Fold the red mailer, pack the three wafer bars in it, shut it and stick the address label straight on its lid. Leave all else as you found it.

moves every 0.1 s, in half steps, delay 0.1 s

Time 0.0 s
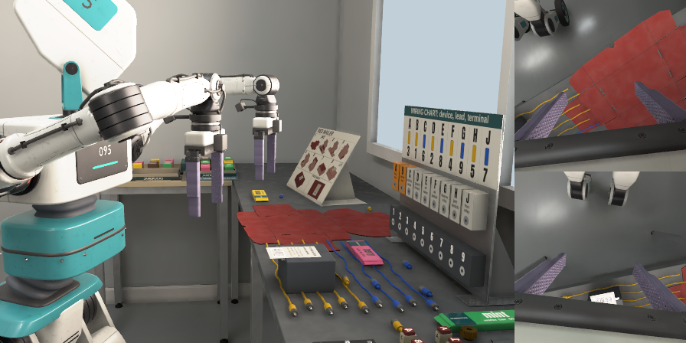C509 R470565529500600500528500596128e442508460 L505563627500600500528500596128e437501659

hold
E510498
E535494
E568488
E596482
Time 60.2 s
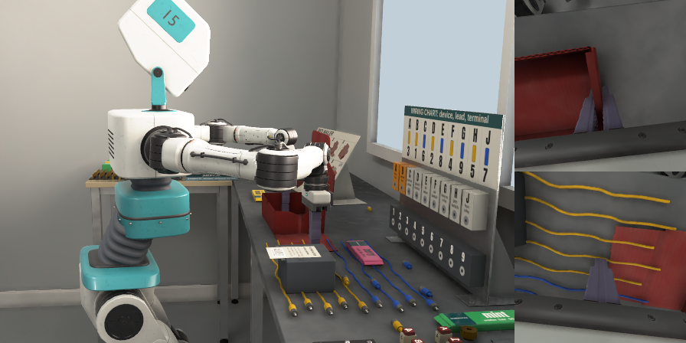C509 R538608579501600495487505599000e509539513 L524606681500600502486498599009e461540722

R496496512506500501500
R498482510518500503500
R498468510534500503500
R498466512542498504500
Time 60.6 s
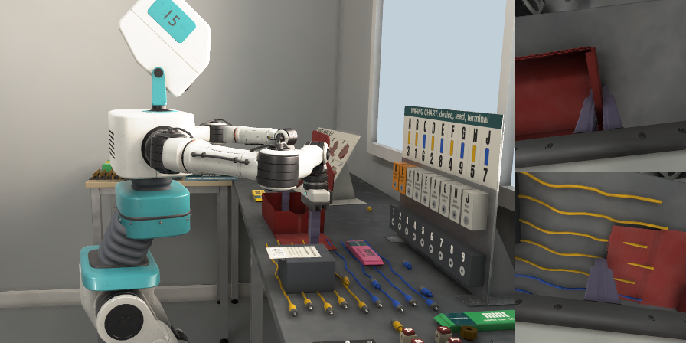C509 R537607581500600500487500599000e508539512 L523607682500600502486498599009e461540722

R498468516543498507500
R497470522543500507500
R494472525542500504500
R495476530542500504500
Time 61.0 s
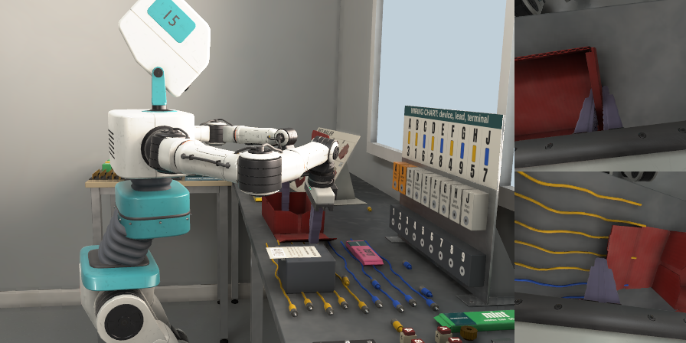C509 R537600583496595530487470594000e498539500 L523607682500600502486498599009e461540722

R495480532542498506500
R495490536532498505500
R496498540522500501500
R495506544520500501500
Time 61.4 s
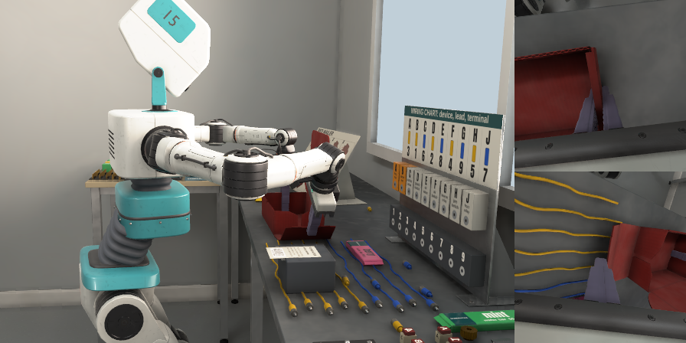C509 R536596589492584554488445583000e492540495 L523607682500600502486498599009e461540722

R494510542520500503500
R495518530
R497524520500500500500
R498532516490500498500
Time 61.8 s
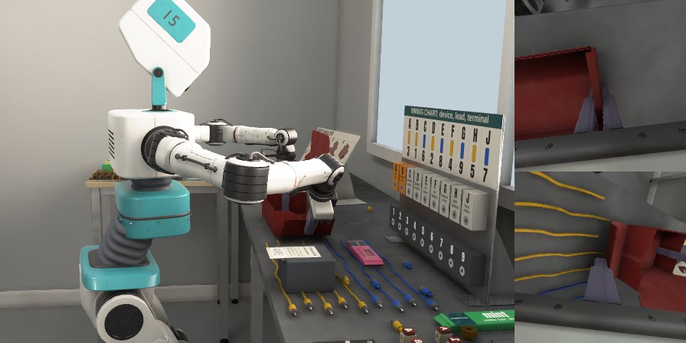C509 R535598596491577564490436576000e493542496 L524606682500600502486498599009e461540722

R498534512484500498500
R498522510490498498500
R496514512498498502521
R494494511
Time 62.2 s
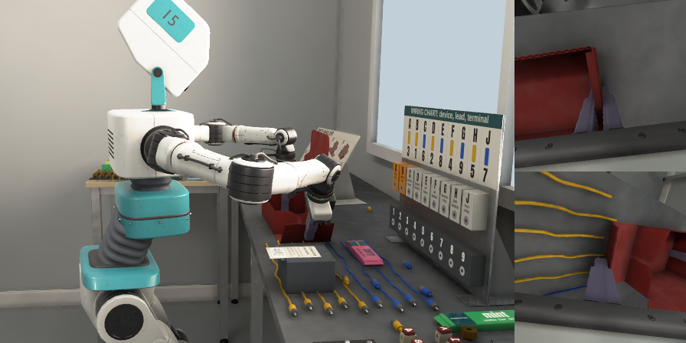C509 R535602597493582557489443581000e495543498 L523606683500600503486497599009e461540722

R494470513504500503540e502490500
R494456527510498502540e506486503
R493456545514498502540
R489464573514498502527
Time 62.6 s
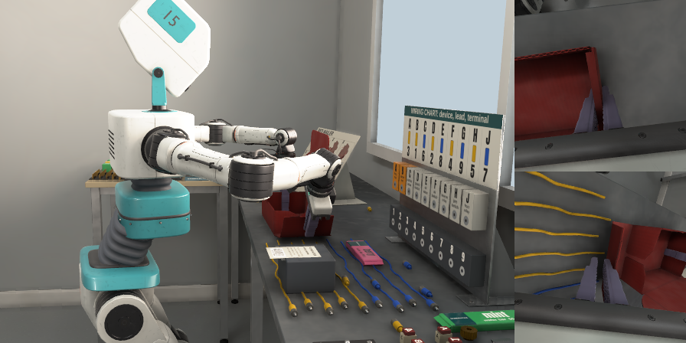C509 R535597597493581558489441580023e495541498 L523606684500600502486498599009e460540723

R488478577508500501507
R488484575
R488492575498500500492
R491494571486498498500
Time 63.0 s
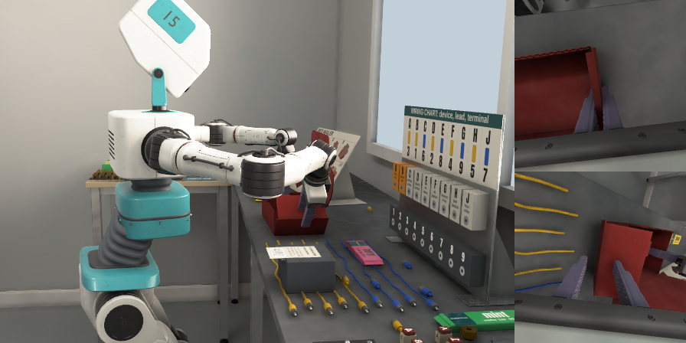C509 R533590613491577563490436576050e502542505 L524607682500600502486498599009e461540722

R493494560474500496477
R498492526478500497500
R501490496
R502492488
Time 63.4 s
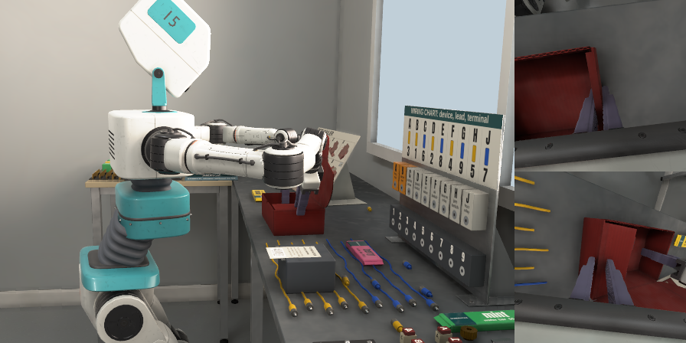C509 R531589625493585553489447584020e512539518 L524607682500600502486499599009e461541722

hold
hold
hold
R500512500498500500500
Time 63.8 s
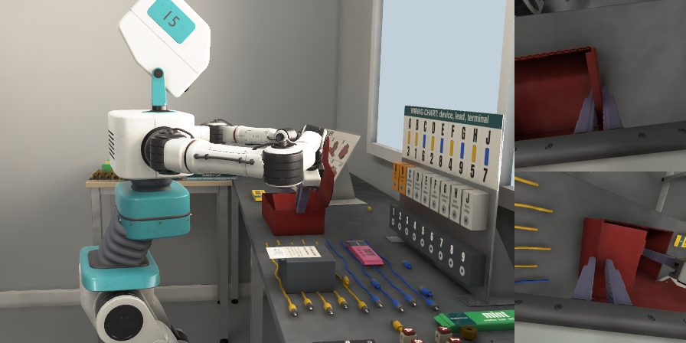C509 R531587624493585553488447584019e512538517 L524607681500600502486498599009e461540722

R499520504494500499500
R500528502488500500500
R500532502482500499500
R500536502476500498500
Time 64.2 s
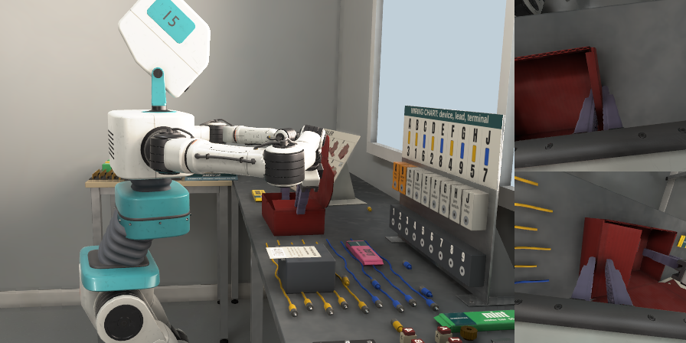C509 R531589624494587550488450586020e513538519 L524607681500600502486498599009e461540722

R500536502472500498508
R499538506466500497500
R499544508462500496514
R498550510460500496500e526480593
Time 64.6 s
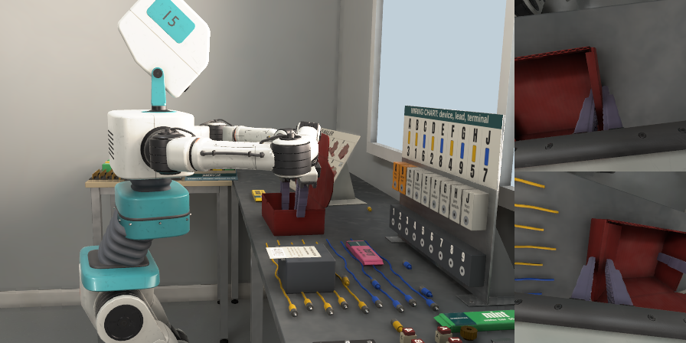C509 R531592625496595531487468594021e518534530 L523607681500600502486498599009e461541722

R498552512462500496515
R501544504466500495500
R500542502474500496488
R500532500486500498500
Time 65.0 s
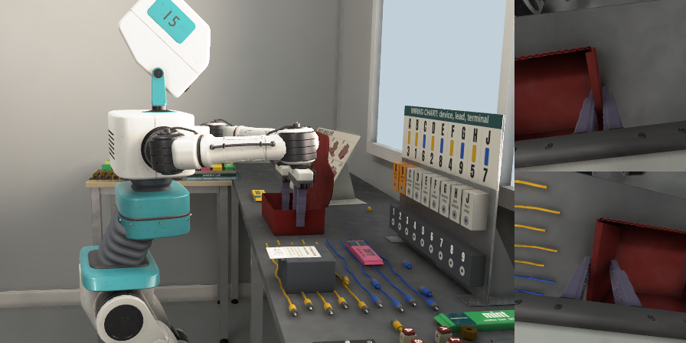C509 R531601627499600503486497599036e522531550 L524607681500600502486498599009e461540722

R500518498498500500490
R501510494
R502506490
R502504488496500499490
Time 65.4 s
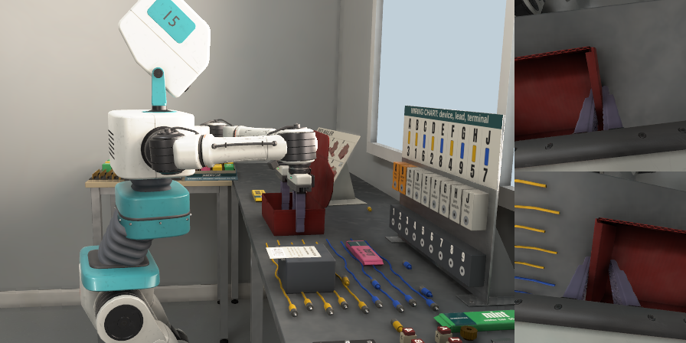C509 R531605626500600499486501599030e523532552 L524607682500600502486498599009e461541722

R502504486494500499490
R502504484496500499490
R502502484496500499490
hold
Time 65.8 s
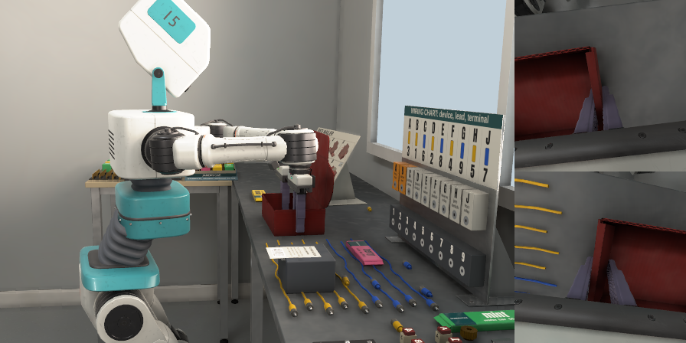C509 R531605625500600500486500599027e522532550 L524607681500600502486498599009e461540722

R502500490494500499490
R501498492494500499490
R503498494494500499490
R503498496494500499492
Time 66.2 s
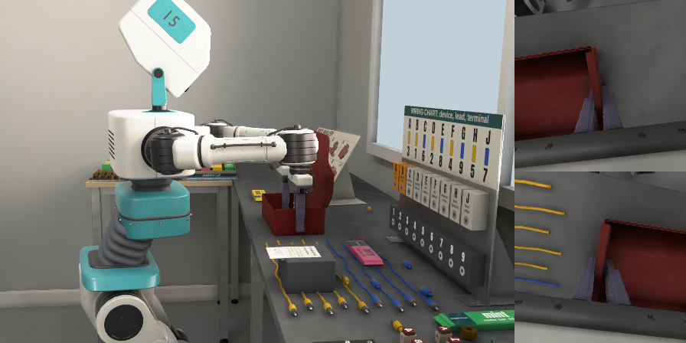C509 R531604624500600500486500599016e522532549 L524607681500600501486499599009e461541722

R500500498494500499494
R500500498496500499495
R500502500496500499495
R500508500496500499495
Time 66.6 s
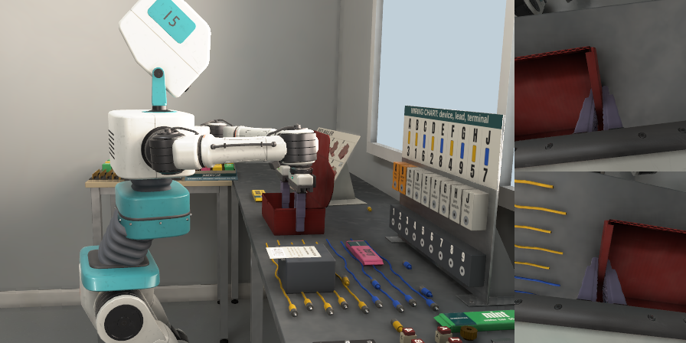C509 R531604623500600499486501599009e522532549 L524607682500600501486499599009e461541722

R500514500 L500500500
R500520500
R500528498
R500536498
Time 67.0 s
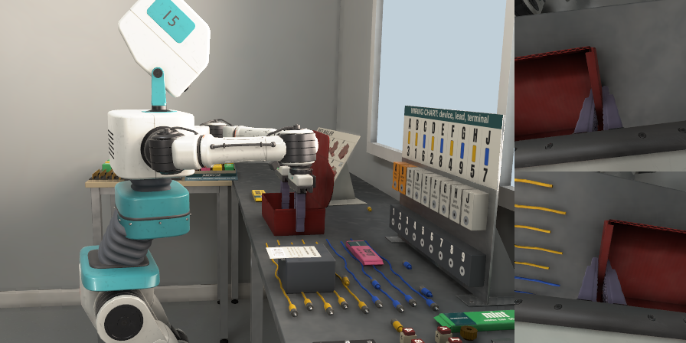C509 R531605623501600500486500599009e522532549 L524607682500600502486498599009e461540722

R500542498
hold
hold
R498528498
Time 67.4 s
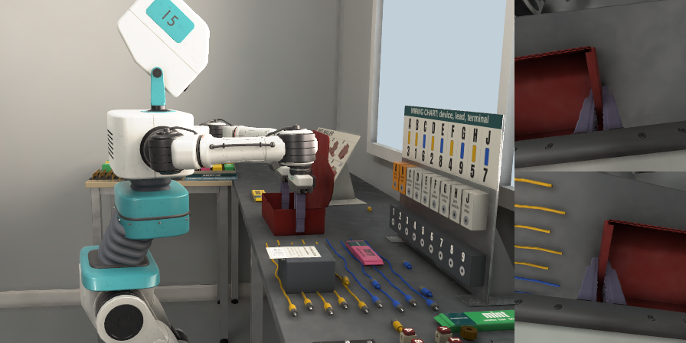C509 R531605624501600500486500599009e522533549 L523607682500600502486498599009e461540722

R498516498
R498514498
hold
hold
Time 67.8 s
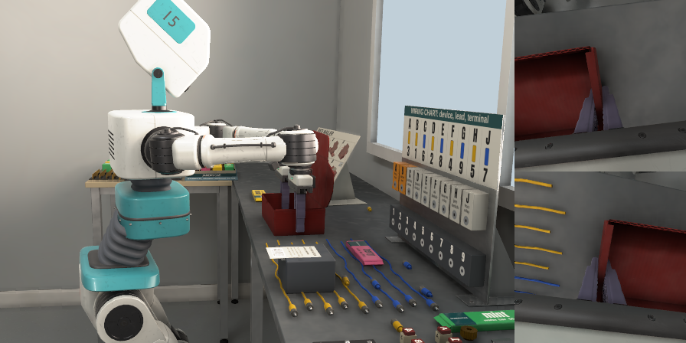C509 R531605624501600500486501599009e522533549 L523607682500600502486499599009e461541722

R498512498
R502502500500500500500
hold
hold
hold
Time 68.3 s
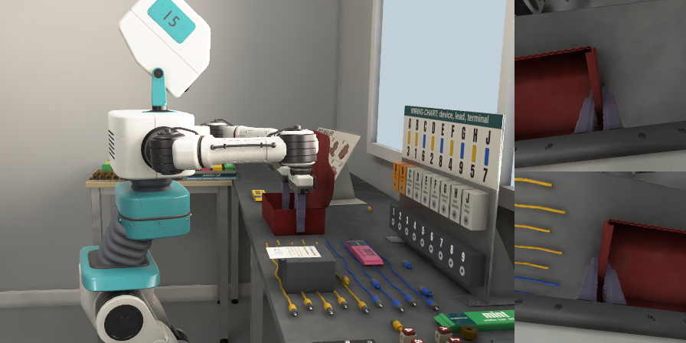C509 R531605623501600500486500599009e522533549 L524607682500600502486498599009e461540722

R500500500500500500500
hold
hold
hold
R500500500500500500531 L500500500502500500531
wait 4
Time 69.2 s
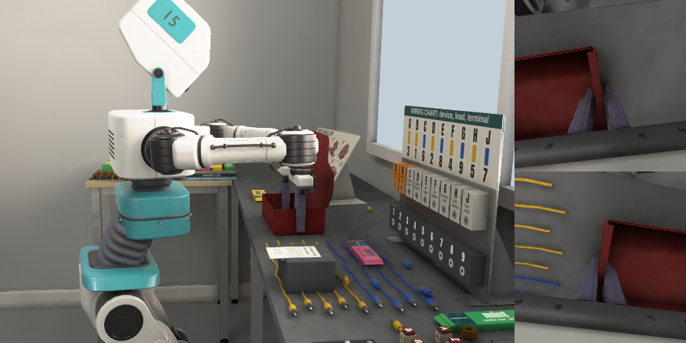C509 R531605623501600500486500599010e522533549 L524607681500600502486498599032e461540722

hold
hold
R500474500494500499500 L500472500
R498434500494500501500 L500424500
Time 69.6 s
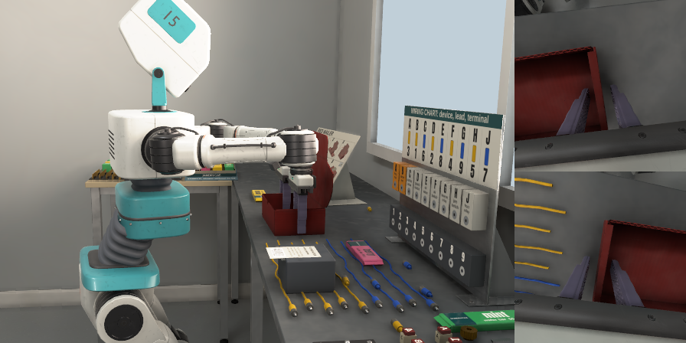C509 R531605623500600500486500599040e522533549 L524607682500600503486497599040e461540722

R496404497 L497394506
R498396490500500500507 L494392513500500500511
R500414472500518500500 L487424543500486500500
R502446450500544500515 L476468577500464500517
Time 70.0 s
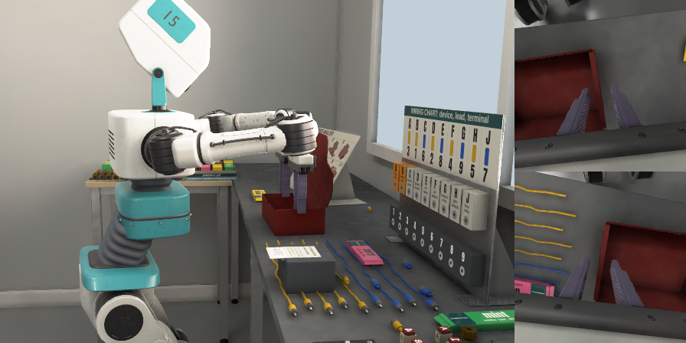C509 R531587622501600498486502599040e521524549 L523587683500600503486497599040e461531722

R504474432500562500500 L468502600498448500500
R510490423500570500505 L468514604498442500503
R530502422500572498500e480500432 L469514607500438500500
R554510423500570500504e481502442 L471512607500434500503
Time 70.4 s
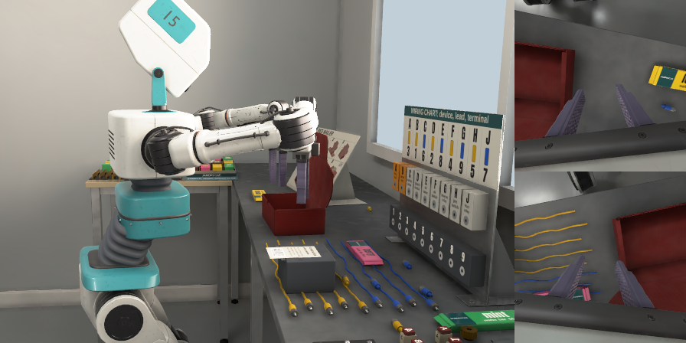C509 R532579609500600498528502596059e518521537 L517584702500600502453499588060e450531732

R574516428500570500500 L473510609500430500500
R583520432500570500504 L473510609500430500504
R587520433500570498500 L473508607500430500500
R587520433500570498503 L473508607500430500503
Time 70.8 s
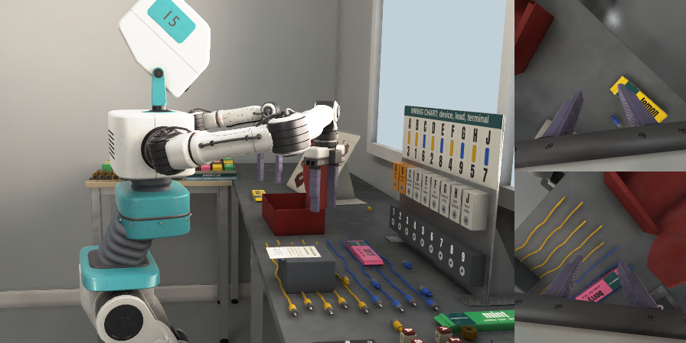C509 R547582593499600499573501568067e515523526 L510586726500600501415499553067e438532739

R587520435500570498500 L473508607500430500500
R587520435500570498500 L473508607500430500500
R564516451500550498500 L482504580500448498500
R529506480500522498500 L493502535
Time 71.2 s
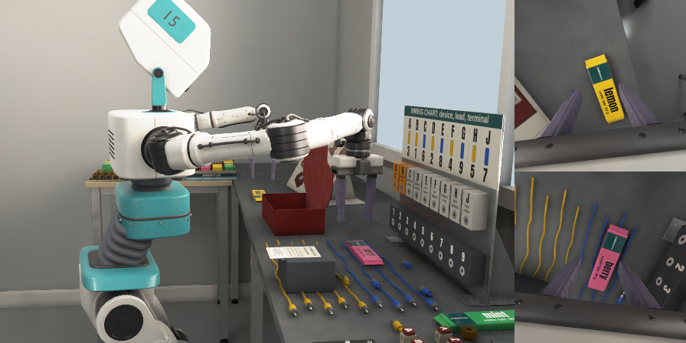C509 R566586578499600500598501520070e515526525 L504588750499600500400499502070e431533743

L499500506
R500500502
L500500498500500500500
hold
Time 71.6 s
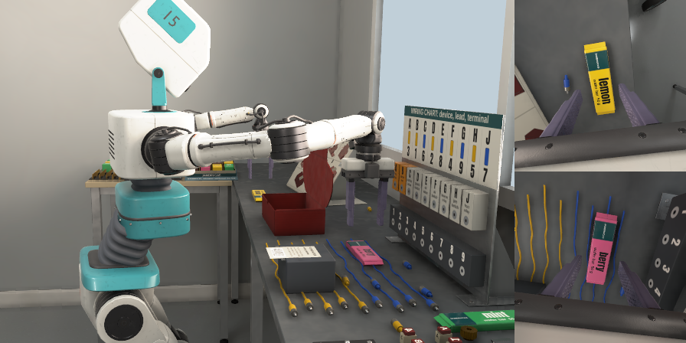C509 R570587576500600500599500511070e515526525 L503588754500600500400500493070e430534743

R500510500 L500510500
R500548502500502500500 L502548502
R499584504500504500497e502522498 L502584502500498500497
R501588504500504500500e502524500 L502588500
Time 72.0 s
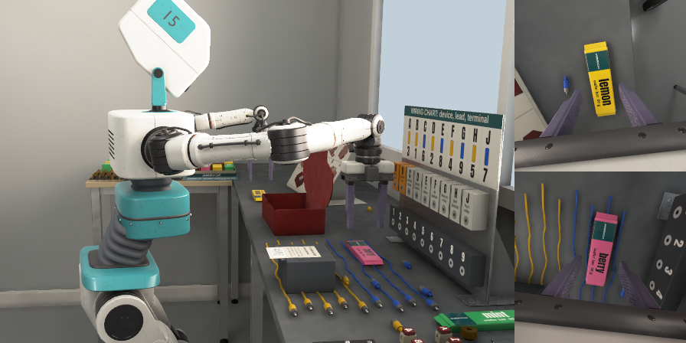C509 R570591576500600500599500510070e515528525 L503592754500600500400500492070e430535743

R501568504 L500570500e496518501
R500538502500500500497 L500538500
R500512500500500500497
L500500500500500500497
